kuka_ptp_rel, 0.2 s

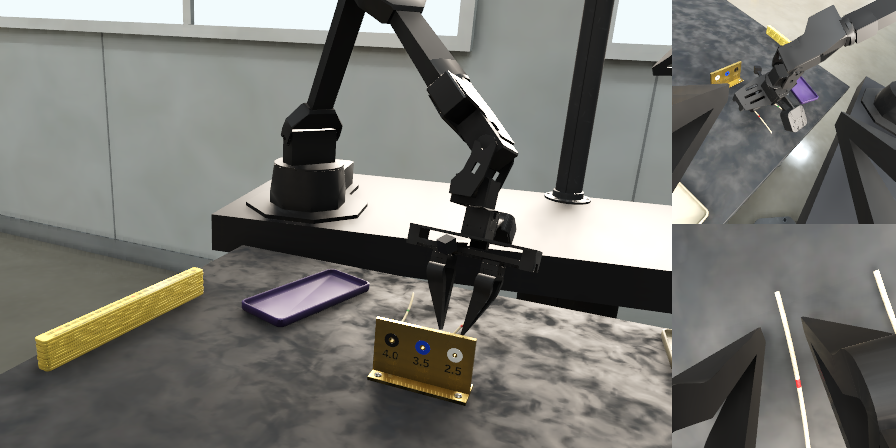R joints 47 28 100 155 -46 78, 418 -178 820, 31 -10 -94, -27 -96 2, 24. L joints 61 -10 116 43 7 137, 283 39 1107, 38 -85 -37, -91 -42 3, 66. Camera 1075 -161 1130, -93 -23 -29, -26 97 4

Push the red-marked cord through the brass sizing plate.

R: PTP_REL {A1 -0.87, A2 1.00, A3 -0.82, A4 2.47, A5 -0.15, A6 -1.93}
R: GRIP(24.3)
